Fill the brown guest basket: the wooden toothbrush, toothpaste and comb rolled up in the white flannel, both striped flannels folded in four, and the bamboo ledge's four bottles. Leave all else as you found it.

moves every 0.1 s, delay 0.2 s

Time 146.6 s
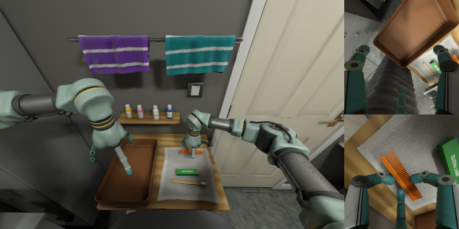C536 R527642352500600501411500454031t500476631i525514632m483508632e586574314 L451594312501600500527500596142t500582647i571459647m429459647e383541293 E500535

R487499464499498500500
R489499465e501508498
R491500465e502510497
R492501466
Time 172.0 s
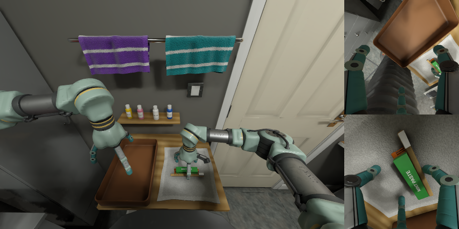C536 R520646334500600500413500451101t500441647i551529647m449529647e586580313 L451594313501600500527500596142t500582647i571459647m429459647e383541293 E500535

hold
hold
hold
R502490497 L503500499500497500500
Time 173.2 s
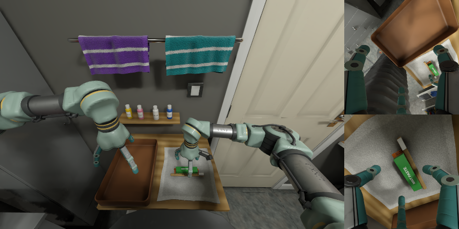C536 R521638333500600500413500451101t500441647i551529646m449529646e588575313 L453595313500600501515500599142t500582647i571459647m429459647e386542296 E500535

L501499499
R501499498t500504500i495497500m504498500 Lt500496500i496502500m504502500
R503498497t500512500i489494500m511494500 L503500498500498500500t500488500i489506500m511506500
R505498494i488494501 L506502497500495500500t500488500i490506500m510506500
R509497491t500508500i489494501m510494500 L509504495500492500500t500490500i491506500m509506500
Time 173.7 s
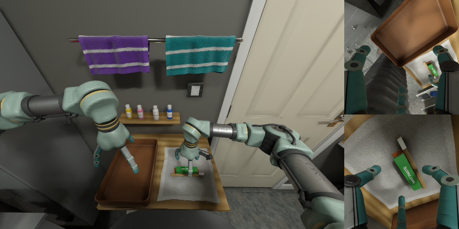C536 R521638333500600500413500451097t500443647i549528646m451528646e588575314 L454595313500600501515499599142t500579647i568460647m432460647e386542296 E500535

R511496488t500504500i490494500m510494500 L512507494500489500500t500494500i491506500m509506500
R513495486t500511500i490494500m510494500 L514508494500486500500t500495500i490506500m510506500
R514495485t500511500i489494500m510494500 L516510493500485500500t500495500i490505500m510505500
R514495485t500512500i490494500m510494500 L516510493500485500500t500494500i490505500m510505500
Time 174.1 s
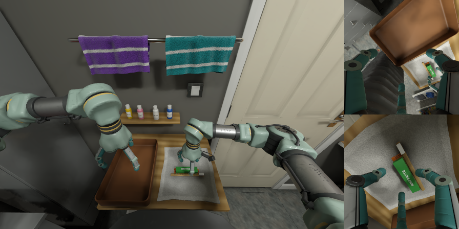C536 R523637330500600500413500451069t500454647i535521647m464521647e590574313 L456597312500600500506500600113t500566647i556468647m444468647e387543297 E500535

R513496486t500512500i495497500m509495500 L517511493500485500500t500493500i490505500m510505500
R512496486t500505500i495497500m504497500 L516511494500485500500t500492500i490506500m510506500
R511497486t500505500m503498500 L517511494500485500500t500491500i490506500m510506500
R511497486t500504498i495497498m505497498 L517512494500485500500t500491500i490506500m510506500
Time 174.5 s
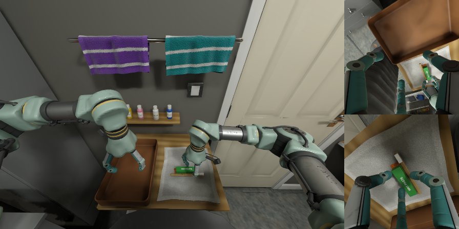C536 R527636326500600500413500451043t500470647i525515647m475514647e595574311 L461600310500600500490500600090t500559647i544475647m456475647e391546301 E500535

R511497486t500513495i485491493m515491493 L517512493500485500500t500491500i489506500m511506500
R510498487t500503499i496497499m504498499 L517513494500485500500t500490500i489506500m511506500
R509498487t500507498i490494496m509495496 L517513493500485500500t500488500i489506500m511506500
R508498487t500495503i508505504m492505504 L518513494500485500500t500488500i495503500m505503500
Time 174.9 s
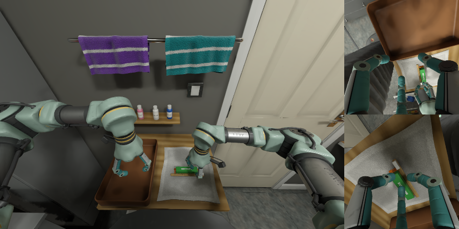C536 R530636323500600500413500451029t500476645i519511645m481511645e598574309 L465604309500600500476500597068t500549647i533481647m467481647e396550305 E500535

R507498487 L518514494500485500500t500487500i496503500m504503500
R507499487 L519514494500485500500t500493499i498501499m502501499
R507499487i504502501 L520515494500485500500t500492497i487507495m513507495
R507500487 L522516494500485500500t500496500i499501500m501501500
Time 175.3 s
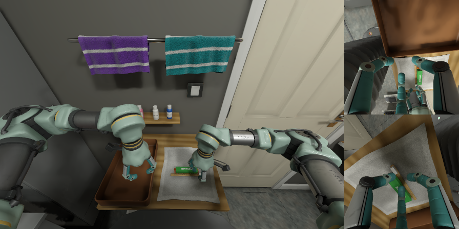C536 R532635319500600500413500451029t500476646i519511646m481511645e601574307 L470608307500600500461500592044t500534647i524486647m476486647e401554309 E500535

R506500488 L523517494501485500500t500493498i492505497m508505497
R506500488 L524518494501485499500t500484494i483510491m517510491
R506500488 L524518494501485499500t500499500i501500500m499500500
R506501488 L524518494500485499500t500504503i509495504m491495504
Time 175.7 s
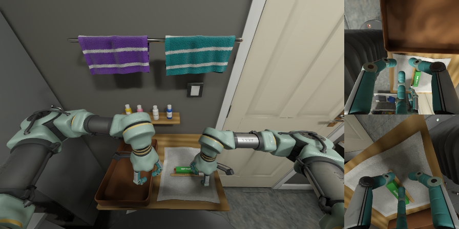C536 R535636315500600500413500451035t500474647i522513647m477513647e604574305 L478614306499600500445500584026t500525645i517490644m483490644e408559312 E500535

R505501488 L524519494500485500500i514492506m486492506
R505501488 L523519494500485500500
R505501488 L522520494500484500500
R505502489 L521519495500485500500t500501500
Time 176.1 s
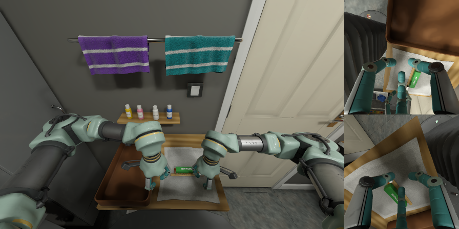C536 R536636312500600500413500451036t500474647i522513647m477513647e606575304 L485620304500600500433500574032t500525647i521488646m479488646e415566315 E500535

R504502489 L519520495500485500500
R504503489 L517519496500485500500
R503503489 L514519495500485500500
R503503489 L511519496501488499500
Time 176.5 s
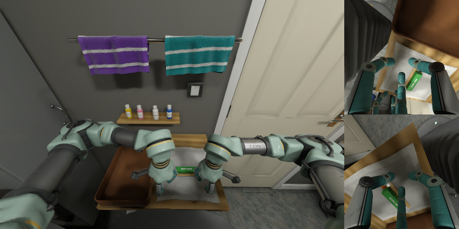C536 R538637309500600500413500451036t500474647i522513647m477513647e607576303 L491626303500600500422500562035t500526647i522487646m478487646e423572317 E500535

R502503490 L508519496501492499500
R502503489 L506519497
R501503489 L505518498500498500500
R501504490 L504517498
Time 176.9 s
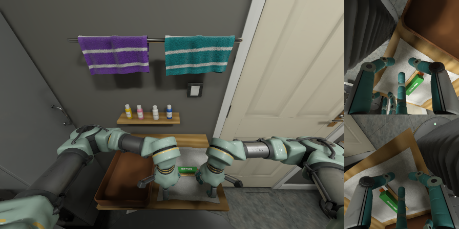C536 R539638306500600500413500451036t500474647i522513647m477513647e608577301 L495632302500600500415500553036t500526647i522487646m478487646e427578317 E500535

R501503491 L503516498
R500503493 L502513498
R500502494 L501510498
hold
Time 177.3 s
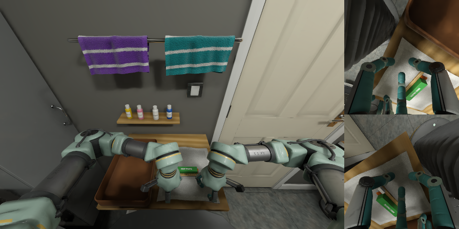C536 R540640303500600500413500451036t500474647i522513647m477513647e609578301 L496638302500600500414500551036t500526647i522487646m478487646e428582316 E500535

L499502499
hold
hold
hold
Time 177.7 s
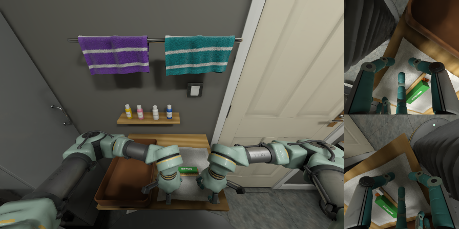C536 R540640302500600500413500451036t500474647i522513647m477513647e609579300 L497640302500600500414500551036t500526647i522487646m478487646e429584315 E500535

hold
R498498499
L498499499
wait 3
R499499499
hold
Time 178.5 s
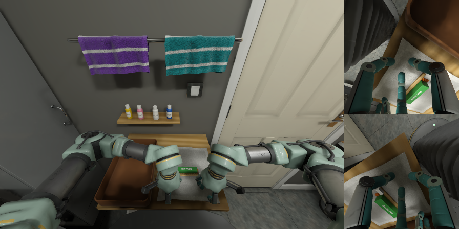C536 R539640302500600500413500451036t500474647i522513647m477513647e609579300 L496640302500600500414500551036t500526647i522487646m478487646e428584315 E500535

hold
R499503496501500500500 L499503499501500500500
R498506494502500500500 L499507499503500500500
R498511491504500500500 L499512498504500500500
R498514491505500500500 L500514498505500499500
R499514493 L500515498
R499513496503500500500 L500513499
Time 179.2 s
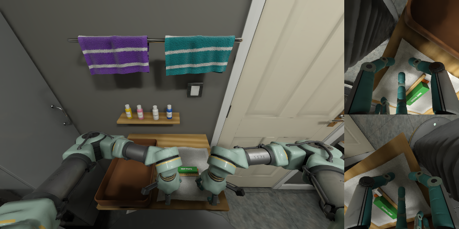C536 R539642302500600501413500451036t500474647i522513647m477513647e609580300 L496641302500600501414499551036t500526647i522487646m478487646e428585315 E500535

R499510497 L499510499501500500500
R499507499 L499507500
R499504499
hold
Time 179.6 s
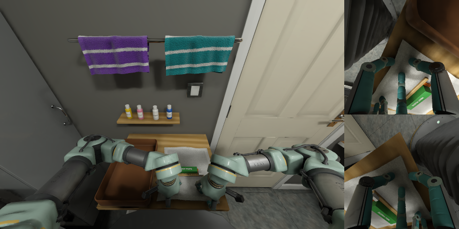C536 R539646300500600505413502451036t500474647i522513647m477513647e609583299 L496646302500600505414498551036t500526647i522487646m478487646e428588314 E500535

L499501499
hold
hold
Rt500505500i496498500m504498500 Lt500495500i496502500m504502500
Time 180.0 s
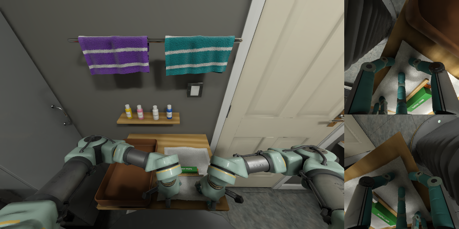C536 R539647300500600506413503451036t500474646i522513647m477513647e608584299 L496647302500600505414497551035t500526646i522487646m478487646e428588314 E500535

hold
Rt500505500i496498500m504498500 Lt500495500i496502500
Rt500505500i495497500m505497500 Lt500495500i496502500m504503500
Rt500505500 Lt500495500i496502500m504503500
Rt500505500i495497500m505497500 Lt500495500i496502500m504503500
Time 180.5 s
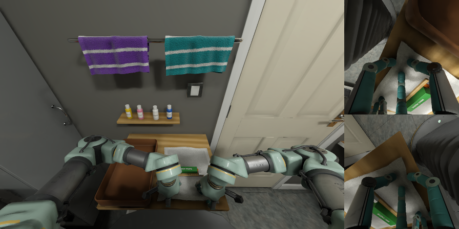C536 R539647300500600506413503451029t500479646i519511647m480512647e608584299 L496647302500600505414497551029t500522646i519489646m480488647e428588314 E500535

Rt500505500i495497500m506496499 Lt500495500i496502500m501501499
Rt500505500i495497500m506496499 Lt500495500i496503500
Rt500505500i495497500m502499499 Lt500495500i496503500
Rt500505500i495497500m501499499 Lt500495500i496503500m500501500
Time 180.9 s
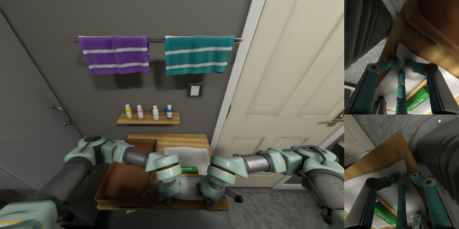C536 R539647300500600506413503451019t500484647i514508647m482511648e608584299 L497647302500600506414497551021t500516647i515491647m481488647e428588314 E500535

Rt500505500i495497500 Lt500495500i496503500m500501500
Rt500505500i494496499 Lt500495500i496503500
Rt500501500i494496499 Lt500494500i495503500
Rt500504498i494496497m505497498 Lt500500499i494504499
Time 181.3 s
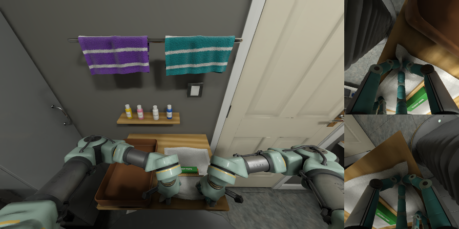C536 R539647300500600506413503451012t500489647i510506648m482511647e609584299 L497647302500600506414497551015t500511647i511493647m480488647e428588314 E500535

Rt500511494i486491491m513492493 Lt500495498i495504497m504503499
Rt500517491i479487485m520488489 Lt500488494i487509492m512508495
Rt500519490i477486483m520488488 Lt500482491i480513486m519512490
Lt500481490i478515484m520512489
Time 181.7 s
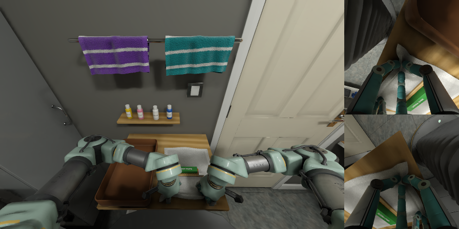C536 R539647300500600506413503451010t500490647i508506648m484510647e609584300 L497647302500600506414497551014t500510648i509494648m480488647e428588314 E500535

Lt500482490m514508492
Lm509504495
Li478516484
hold
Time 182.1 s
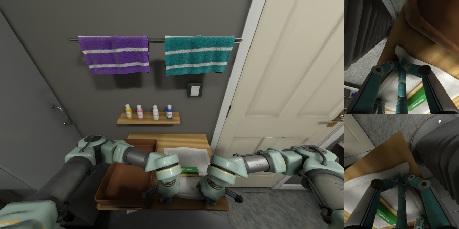C536 R539647300500600506413503451005t500491647i508506648m489507644e608584299 L496647302500600505414497551000t500507647i508492647m494498640e428588314 E500535

hold
R500497500499500500500 L500496499
R500492502 L500492500499500500500
R500485505498500500500 L500484502498500500500
R500479508497500500500 L499478505497500500500t500483490
R500475511496500500500 L499473508497500500500
R500474513496500500500 L499473510496500500500
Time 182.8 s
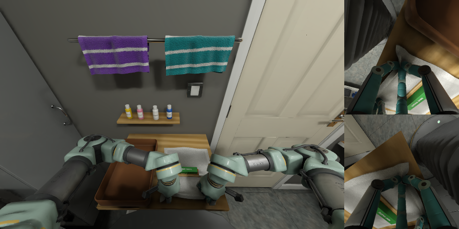C536 R539646301500600505413502451005t500491647i508506648m489507644e609583300 L497646302500600505414498551000t500507647i508491647m494498640e428587314 E500535

R499473514496500500500e500479506 L499473512496500500500
R499474515496500500500e499480506 L500474515496500500500
R499475517496500500500e498481506 L500476517496500500500
R500477519496500500500e498482505 L500478519496500500500
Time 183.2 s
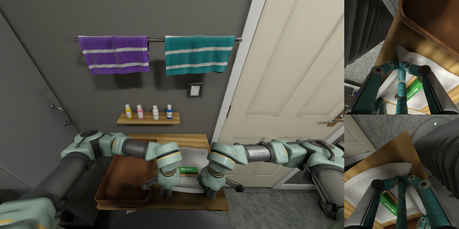C536 R539639305500600501413500451005t500491647i508506648m489507644e609578301 L496638305500600501414500551000t500507647i508491647m494498640e428582316 E500535

R500480522496500500500 L499481521496500500500
R500482524496500500500 L499483523496500500500
R499486525496500500500 L499487525496500500500t500483490
R499489526496500500500 L500490526496500500500
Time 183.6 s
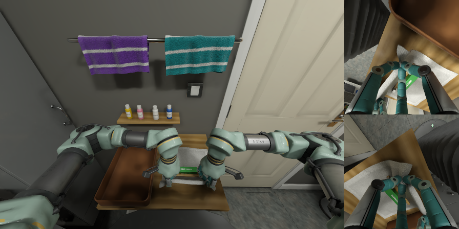C536 R539632310500600496413498451005t500491647i508506648m489507644e608572302 L497631311500600496414502551000t500507647i508491647m494498640e427577317 E500535

R500492525496500500500 L500492525496499500500i478517484
R500495524 L500495523
R500496520498500500500 L500496519498500500500
R500497515498500500500 L499497515499500500500
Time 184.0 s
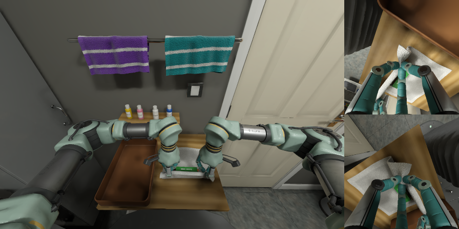C536 R539629317500600492413496451005t500491647i508506648m489507644e607568304 L497628318500600492414504551000t500507647i508491647m494498640e427574317 E500535

R500498509 L499498510
hold
hold
L499499499500500500500
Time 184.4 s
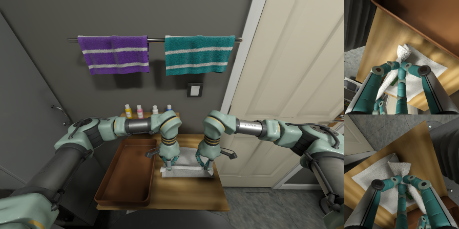C536 R539628324500599489413494451005t500491647i508506648m489507644e605567305 L497627324500599489414505551000t500506647i508491648m494497640e428572318 E500535

hold
R499499499
hold
hold
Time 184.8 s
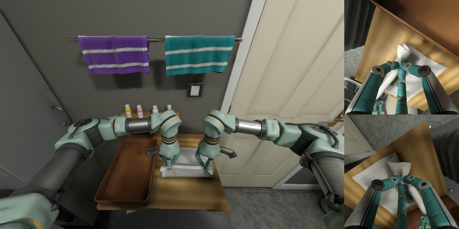C536 R539628324500599489413494451005t500491647i508506648m489507644e605567305 L497627325500599489414505551000t500506647i508491648m494497640e428572318 E500535

hold
hold
hold
hold
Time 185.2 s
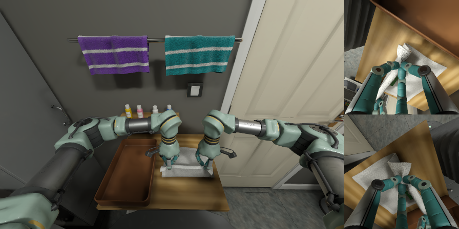C536 R539628324500599489413494451005t500491647i508506648m489507644e605567305 L497627325500599489414505551000t500506647i508491648m494497640e428572318 E500535

hold
hold
hold
hold
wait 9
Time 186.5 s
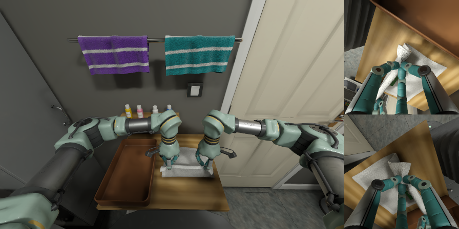C536 R539628324500599489413494451005t500491647i508506648m489507644e605567305 L497628325500599489414505551000t500506647i508491648m494497640e428572318 E500535

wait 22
R499499502499500500500 L500499502499500500500
R499500506 L500500506498500500500
R500502511497500500500 L500502511497500500500
R500504514496500500500 L499504514496500500500
R500505516496500500500 L499506516496500500500
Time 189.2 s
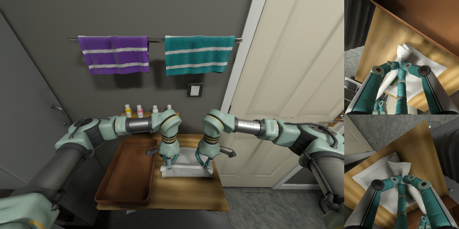C536 R539628325499599488413494451005t500491647i508506648m489507644e605567306 L497628326500599488414506551000t500506647i508491648m494497640e428572318 E500535

R499507516496500500500 L499507516495500500500
R499508515496500500500 L499509516496500500500
R500510515496500500500 L499510514496500500500
R500511514496500500500 L500512513496500500500
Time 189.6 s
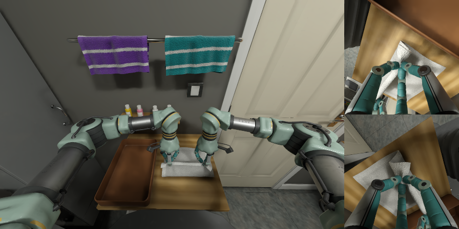C536 R539630329499599484413492452005t500491647i508507648m489507644e602568307 L497629330500599484414508550000t500506647i508491648m494497640e430572318 E500535

R500513513496500500500 L500513513496500500500
R499514512496500500500 L500514513496500500500
R499515512496500500500 L500514512497500500500
R499515510497500500500 L499515509497500500500
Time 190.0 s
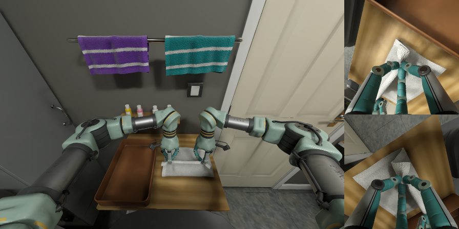C536 R540634334499598479413489452005t500491647i508507648m489507644e599569309 L497634335499598479414510550000t500506647i508491648m494497640e432573318 E500535

R500516507497500500500 L499516507
R499516504 L499516504498500500500
R499515501 L499515501
R499512500 L499512500
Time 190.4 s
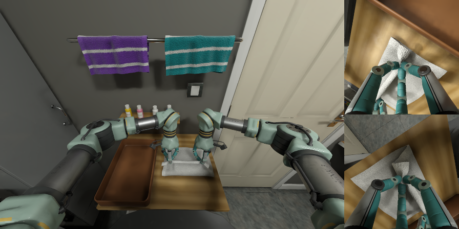C536 R539639338499597475413487453005t500491647i508507648m489507644e596571310 L497639338499597475414512549000t500506647i508491648m495497640e435575318 E500535

R500509499 L499510499
hold
hold
hold
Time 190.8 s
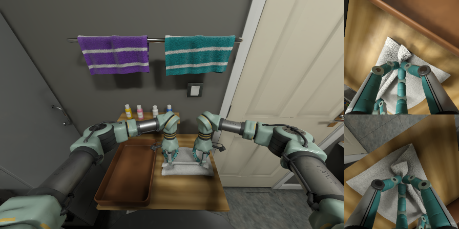C536 R539643338499597474413487453005t500491647i508507648m489507644e595574310 L497643338499597474414512549000t500506647i508491648m495497640e436578318 E500535

hold
hold
R499499499t500517490
hold
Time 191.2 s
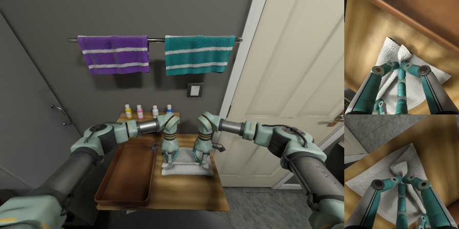C536 R539643338499597474413487453005t500491647i508507648m489507644e595574310 L497643338499597475414512549000t500506647i508491648m495497640e437578318 E500535

hold
Rt500510493i485489488m510494494 Lt500491494i486513489m502501499
R500499500t500494498i501499496m498501500 L499499501t500507498i502504496m491494504
R500499502501500500500t500483500i514506499m488506502 L500499502501500500500t500517500i514496499m483490506
R500499504502500500500t500481500i517508499m486507502 L500499504502500500500t500520500i517494499m481488506
R499498505503500500500t500485501i516508501m488507502 L500498504503500500500t500518501i516493501m485491504
R499498505503500500500t500494500i508504500m495503501 L499498505503500500500t500508501i508496501m494496502
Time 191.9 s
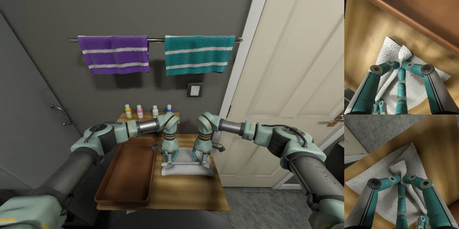C536 R540644338499597475413487453013t500485646i510507645m486508645e594574310 L497643339499597475414512549010t500513645i510492645m489494643e437578318 E500535

R499498505503500499500t500499500i502501500 L499498505503500500500i502499501m498499501
R499497505503500499500t500501500 L499498505503500499500t500499500
R499497505504500500500 L500497505503500499500
R499496505504500500500 L500496505504500499500
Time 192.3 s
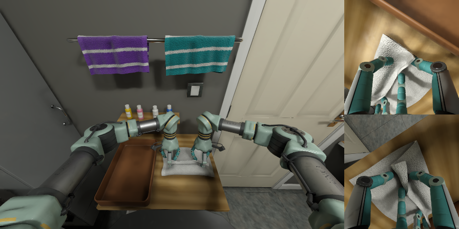C536 R539644340499597477413488452041t500471646i525514646m476514647e594574310 L497643340499597477414511550042t500529647i525486647m475486647e437578318 E500535

R499494506504500500500 L500494505504500500500
R500492506503500500500 L499492506504500500500
R500489507503500500500 L499489507503500500500
R500486507503500500500 L499486507503500500500
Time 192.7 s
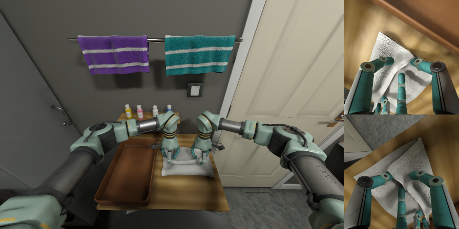C536 R539643342499598480413490452040t500472646i524514646m476514647e594574310 L497643342500598480414510550041t500528646i524486647m475486647e437577318 E500535

R500482505504500500500 L499482506503500500500
R499478503504500500500 L500479503504500500500
R499477500504500500500 L500477500
R499477498503500500500 L500477497504500500500
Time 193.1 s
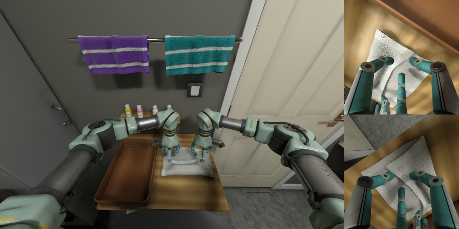C536 R540640345499599484413492452040t500472646i524514646m476514647e595571311 L497639345500599484414508550041t500528646i524486647m475486647e436575318 E500535

R499483497 L499482497
R500489497
L499495498
hold
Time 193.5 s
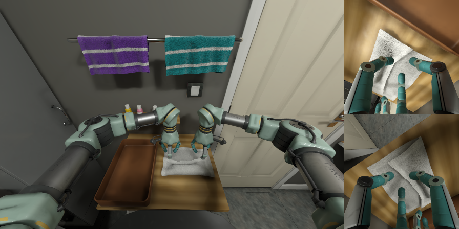C536 R539633345499599488413493451040t500472646i524514646m476514647e596568310 L497633345500599488414506551041t500528646i524486647m475486647e435571319 E500535

hold
R499500499501496500500t500502500i498499500m502499500 L499500499500503500500t500498500i498501499m502501499
R499501499502492500500t500506498i493496498m508495497 L500501499501508499500t500495498i493504497m507504497
R500504500503486500500t500502500i498499500m502499500 L500504499502514499500t500498500i498501500m502501500
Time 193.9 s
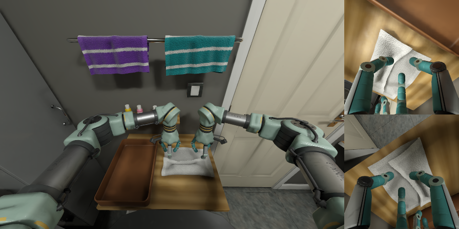C536 R540632345499599488413493451040t500472646i524514646m476514647e596567310 L497632345500599488414506551040t500528646i524486647m475486647e435570319 E500535

R500505501504481501500t500507498i492496497m509495497 L500505500503519499500t500495498i492505497m508505497
R501507502504478501500t500498501i502501501m497502501 L500507501504522499500t500502501i501499501m498499501
R501507503504476501500 L501507503504524498500t500502501i502499501
R501507504504476501500 L501508504504524498500
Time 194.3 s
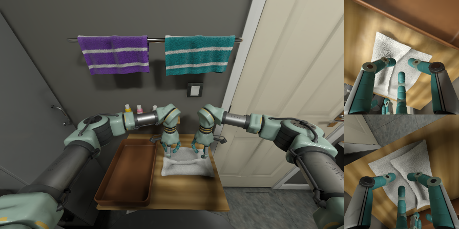C536 R540634345500600491421495439027t500478645i518511645m482510645e596567310 L497634346499600490422505562028t500523645i518489645m481489645e435570319 E500535

R501507505504476501500 L501508505504524498500
R501508506504476501500 L501508506505524498500
R502508507504476501500 L501508507505524499500i501499500
R502508508505476502500 L501508508504524499500
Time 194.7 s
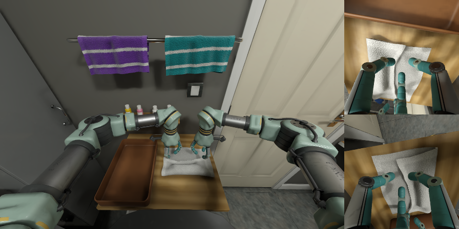C536 R540636347501600495439496421035t500474646i522512646m478513646e597567310 L497636347499600495440504580035t500526646i522488647m478487646e435570319 E500535

R502508509504476502500 L501508509504524499500
R503508513503476501500 L502508514503525499500
R503508517502475500500 L502508519502525499500
R503507521501475500500 L502508525501525499500
